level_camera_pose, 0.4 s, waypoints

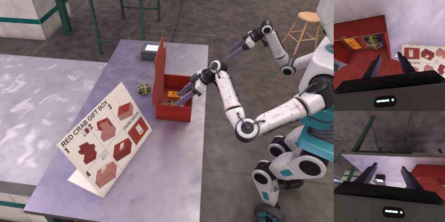R 392 823 1386, -62 76 19, -30 0 -95, 90. L 62 822 963, -64 76 9, -15 0 -99, 60. Base. Camera 981, 0 69 73, 100 0 0
R598706597438576519470500405090 L515705491436576509485500401060 B500500500

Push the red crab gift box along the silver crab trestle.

R598706597439577520469500405090 L514708491436576509486500401052
